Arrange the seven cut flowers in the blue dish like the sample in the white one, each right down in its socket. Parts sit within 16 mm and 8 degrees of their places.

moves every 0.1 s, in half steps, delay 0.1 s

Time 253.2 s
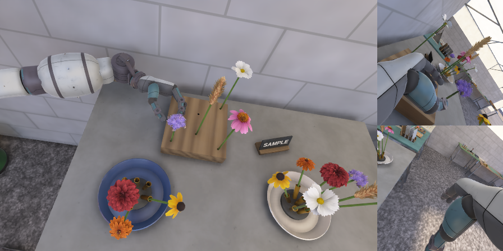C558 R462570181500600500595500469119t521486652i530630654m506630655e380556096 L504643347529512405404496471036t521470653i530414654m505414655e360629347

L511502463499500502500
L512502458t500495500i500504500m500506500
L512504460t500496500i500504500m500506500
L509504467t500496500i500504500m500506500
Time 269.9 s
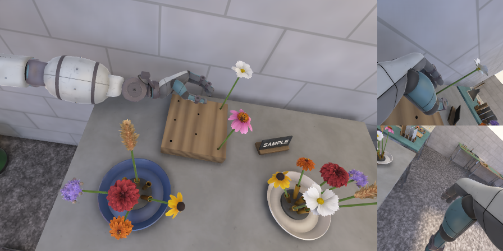C558 R462570181500600500595500469119t521486652i530630654m506630655e380556096 L536642373591510459459498409036t522470653i530414655m505413654e365615356

L532506520503482503500e541490481
L520504510501488502500
hold
hold
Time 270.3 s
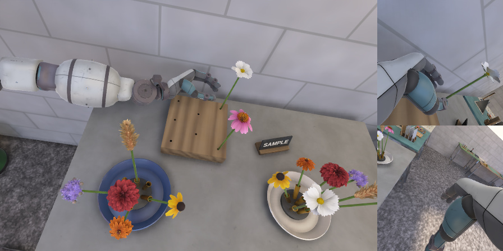C558 R462571181500600500595500469119t521486652i530630654m506630655e380556096 L542643377595511469469500405036t522470653i530414655m505413654e375613351

hold
hold
L512502495t500498500i500502500m501502500
L526504491t500495500i500505500m501505500
L537508486i500505500
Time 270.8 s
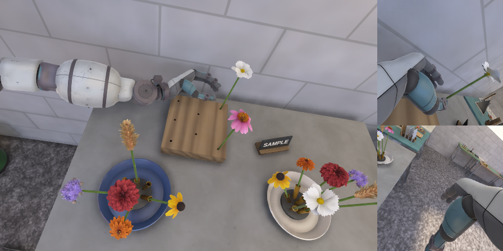C558 R462570181500600500595500469119t521486652i530630654m506630655e380556096 L543643377595511470469500405036t522470653i530414655m505413654e376613350

L542508485i500506500m500505500
L539506486t499497500i500506500m500505500
L532504490498498501500i500506500m500505500
L521504493t500497500i500506500m500505500
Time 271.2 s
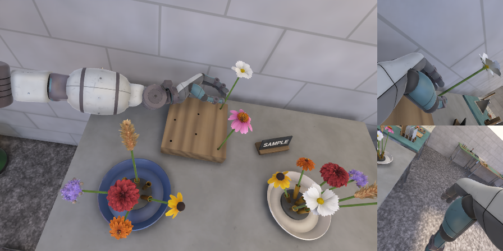C558 R462571181500600500595500469119t521486652i530630654m506630655e380556096 L552645374594511469469499405023t521465653i530422655m506421654e386615340

L511502497t500497500i500506500m500505500
Lt500497500i500506500m500505500
L502500501t500496500i500506500m500505500
Lt500496500i500506499m500505500
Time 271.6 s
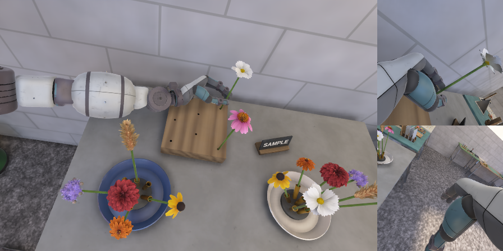C558 R462570181500600500595500469119t521486652i530630654m506630655e380556096 L554645373595512470470498405014t521462653i530429655m506426654e388615338

Lt500496500i500505499m500505500
Lt500496500m500505500
Lt500496500i500502500m500505500
L500498500t500498500i500501500m500500499
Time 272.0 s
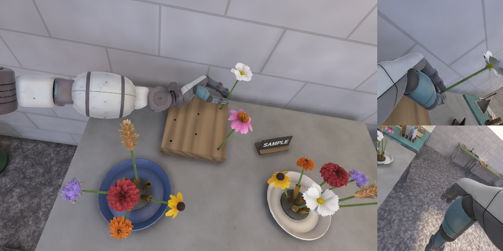C558 R462570181500600500595500469119t521486652i530630654m506630655e380556096 L554645373595512470470498405004t521458653i530434654m506432655e389615338

L500490500t500495499i500503499m500500499
L502478501
L502460501t501493498i500505498m500503499
L502446499
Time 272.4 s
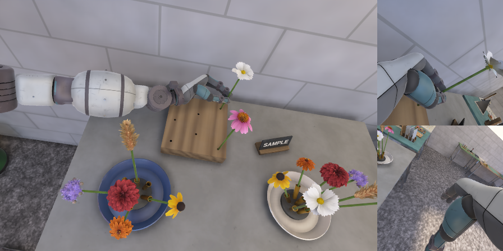C558 R462571181500600500595500469119t521486652i530630654m506630655e380556096 L554643373595512470470499405003t521457653i530435655m506432654e388614339

L502438499501502498500
L498442493
L485460473502508494500
L472476454501516488500
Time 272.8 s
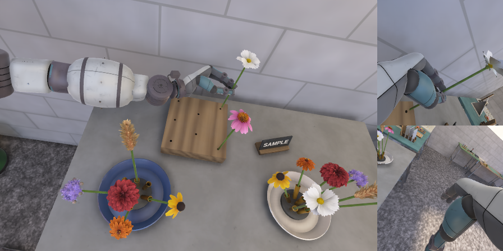C558 R462570181500600500595500469119t521486652i530630654m506630655e380556096 L554630372595510469469499405002t522457653i530435654m506433654e384607348

L463494448499522487500
L462496450497522489500
L464498450496522491500e457562481
L470500460497520495500e465560475
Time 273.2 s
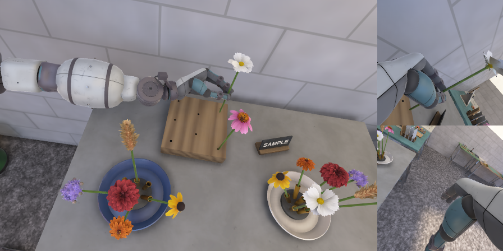C558 R462570181500600500595500469119t521486652i530630654m506630655e380556096 L548628362590504457457501410002t522457653i530435654m506433654e377613349

L478498469499518498500e476506510
L481498474499516498500e486448550
L479496471497516497500e490426562
L477502472496516499500e492434550
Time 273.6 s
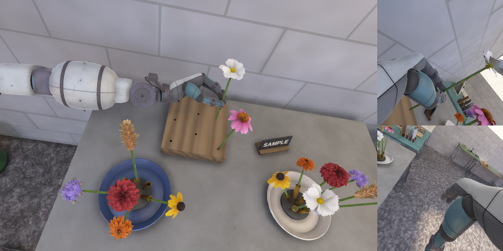C558 R462570181500600500595500469119t521486652i530630654m506630655e380556096 L543627354584501446446502416002t522457653i530435654m506433654e372615352

L474500461498522501500e496424551
L466496446496532505500e500402556
L458500438495538509500
L456496435495538511500
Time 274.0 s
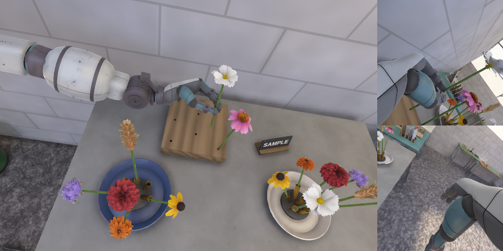C558 R462571181500600500595500469119t521486652i530630654m506630655e380556096 L535628343572500431431498428002t522456653i530435654m506433654e370594365

L456498437494538515500
L456500437495536517500
L454498435495536517500
L452498428497536518500
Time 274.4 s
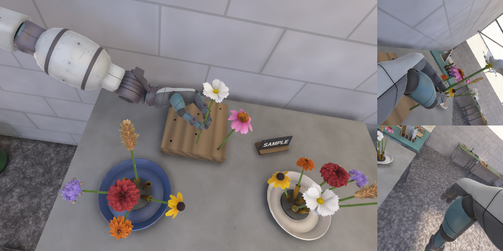C558 R462570181500600500595500469119t521486652i530630654m506630655e380556096 L525628329552503415416487448002t522456653i530435654m506433654e371579370

L451498425496534520500
L447496422496534522500
L448496420498532522500
L450496421498530520500
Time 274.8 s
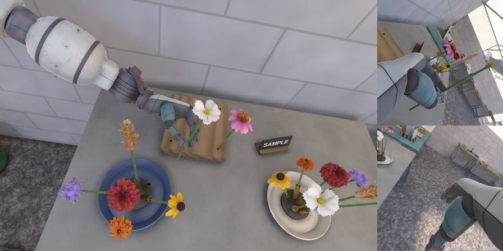C558 R462570181500600500595500469119t521486652i530630654m506630655e380556096 L515628315533505406409474467002t522456653i530435654m506433654e371572371

L457498433497526516500
L464500444498522514500
L476500462499516510500
L488498478499510504500
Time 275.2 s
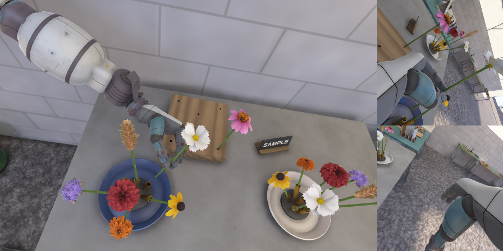C558 R462571181500600500595500469119t521486652i530630654m506630655e380556096 L504628300515506401409462484002t522456653i530435654m506433654e372568372

L495498490499506502500
hold
L500498500500502500500
hold
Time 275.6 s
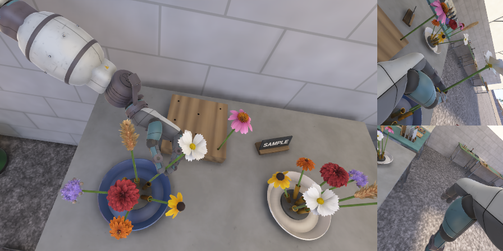C558 R462570181500600500595500469119t521486652i530630654m506630655e380556096 L502627297510506401409460489002t522456653i530435654m506433654e372567372

hold
L498512501501500496500
L497524503500500494500m500501500
L495530503
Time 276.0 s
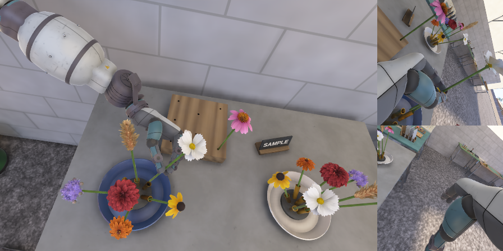C558 R462570181500600500595500469119t521486652i530630654m506630655e380556096 L502628297509506401409461489002t522456653i530435654m506433654e372568372

L495526503499498496500
L496522501
L494522498500500500500
L492524498e506502495
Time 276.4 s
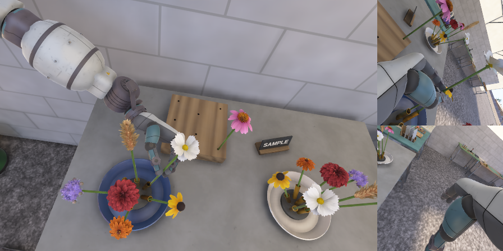C558 R462570181500600500595500469119t521486652i530630654m506630655e380556096 L501634298510506401408463489002t522456653i530435654m506433655e373571371

L490530499
L488532497
L486538498
L492526500
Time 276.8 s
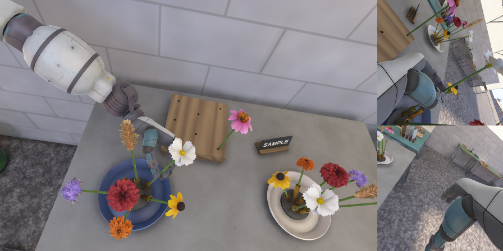C558 R462571181500600500595500469119t521486652i530630654m506630655e380556096 L499640297510506401408463489002t522456653i530435654m506433655e373572370

L496516501
L496510499
hold
hold
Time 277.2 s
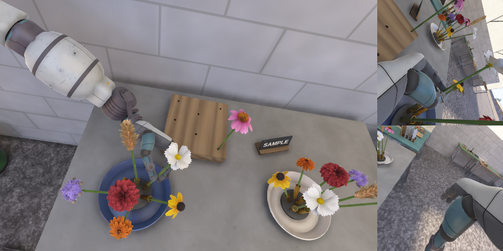C558 R462570181500600500595500469119t521486652i530630654m506630655e380556096 L497644297510505401408463489002t522456653i530435654m506433655e373574370

hold
Lt500497499i500502499
L501500504t499500500i500501500m500501500
L499500510t500501500i500499500m500499500
L497500516
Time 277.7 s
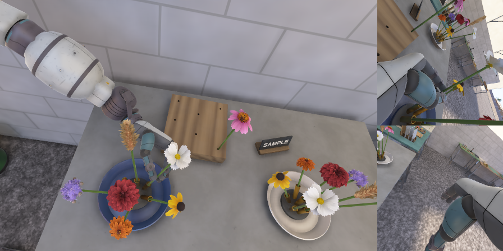C558 R462571181500600500595500469119t521486652i530630654m506630655e380556096 L497644297510506401408463489003t522457653i530435655m506433655e373574370

L499498527t500501500i500499500m500498500
L502496538501498498500t500501500i500498500m500498500
L518494547501494496500t500505500i500494500m500495500
L538492555504488493500t500508500i500488500m500490500
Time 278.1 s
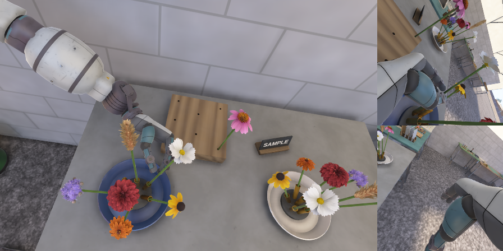C558 R462570181500600500595500469119t521486652i530630654m506630655e380556096 L498643305512506401408464487008t522459653i530432654m506430655e372573370

L558488558505480489500t500510500i500486500m500487500
L570488562506476487500t500511500i500486500m500487500
L576488561506474485500t500507500
L578488560509470484500t500503500
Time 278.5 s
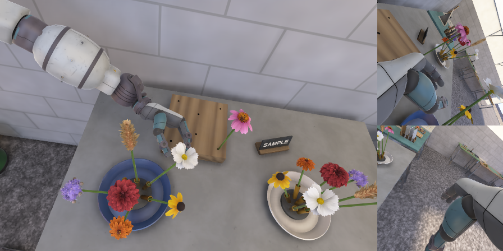C558 R462570181500600500595500469119t521486652i530630654m506630655e380556096 L513641318527509404408474472035t522471653i530416654m506415655e375577368

L576486560509470482500t500499500
L575486557509470484500
L574488555508472486500
L567492549508474488500
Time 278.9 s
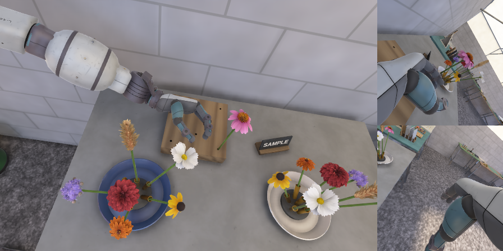C558 R462570181500600500595500469119t521486652i530630654m506630655e380556096 L528638330545510411412486454036t522471653i530414654m506414655e378582365

L557494541505478489500
L544494534505482491500
L531494522504486493500
L519498512
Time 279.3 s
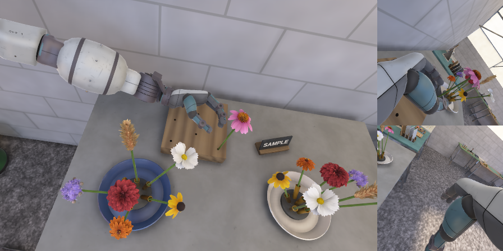C558 R462570181500600500595500469119t521486652i530630654m506630655e380556096 L540636339558510419419495442036t522470653i530414654m506414655e383590358

L508500507501496498500
L504500501
hold
hold
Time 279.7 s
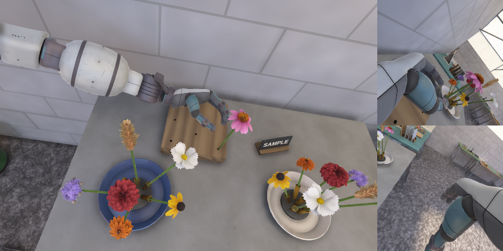C558 R462570181500600500595500469119t521486652i530630654m506630655e380556096 L542637339559510420420496440036t522470653i530414654m506414655e384591357

L507500490t499498500i499501500m500502500
L516502480500498500500t499495500i499504500m500505500
L525504470t500495500i500504500m500505500
L528504467t500495500i500504500m500505500
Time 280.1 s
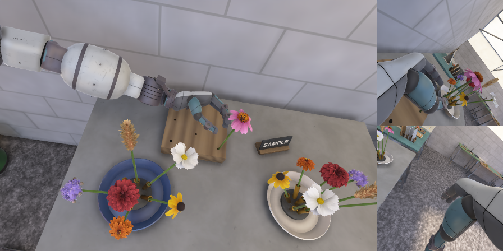C558 R462570181500600500595500469119t521486652i530630654m506630655e380556096 L544637336560510421420496440028t521467653i530417654m506418655e386593354

L526506468498498499500t500496500i500504500m500505500
L520504475t500496500i500504500m500505500
L514502481t500496500i500504500m500506500
L507500492t500496500i500504500m500506500
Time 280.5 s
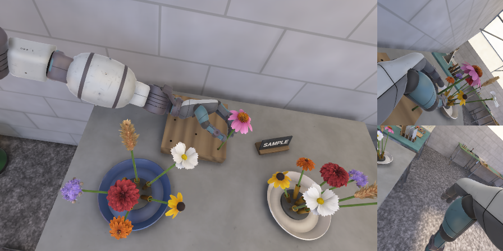C558 R462571181500600500595500469119t521486652i530630654m506630655e380556096 L549638330560509421421496439018t522462653i530422654m506424655e390595350

L503502497t500495500i500504500m500506500
Lt500495500i500504500m500506500
Lt500495500i500504500m500506500
Lt500495500i500504500m500506500
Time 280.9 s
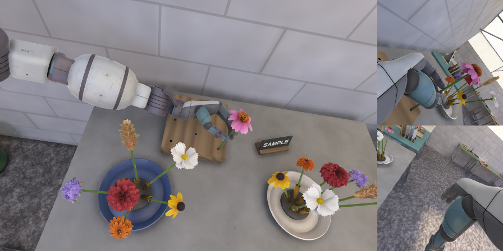C558 R462570181500600500595500469119t521486652i530630654m506630655e380556096 L550638330561509421421496439008t522457653i530426654m506431655e390596350

Lt500498500i500505500m500501499
Lt500500499i500505500
L500498500i500505500
L500490500t500498500i500502500
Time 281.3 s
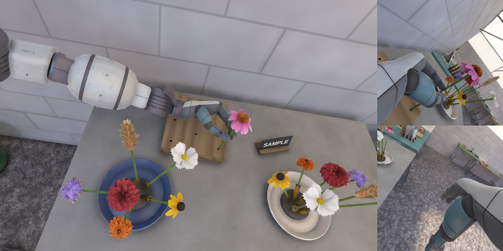C558 R462570181500600500595500469119t521486652i530630654m506630655e380556096 L550638330561509421421496439004t522456653i530432655m506432655e390596350

L500480500t500494499i500501499m500502499
L502462501t500491498i500501498
L502448501i500502499m500503499
L502438501t501494498i500503499
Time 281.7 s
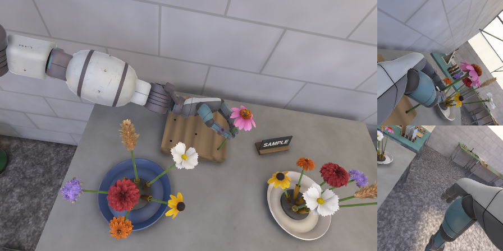C558 R462570181500600500595500469119t521486652i530630654m506630655e380556096 L550630330561509421421496439001t521454653i530432654m506432654e389592353

L495438496500502500500i500504499
L468452495499510496500
L439470495498518491500
L414484494499524487500
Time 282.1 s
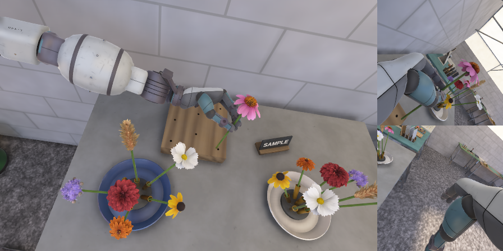C558 R462571181500600500595500469119t521486652i530630654m506630655e380556096 L544620328556507417417498444001t522454653i530432654m506433654e383586360

L402488493499530483500
L396490491499532481500
L395492488499534483500
L396494487499536483500e471466527
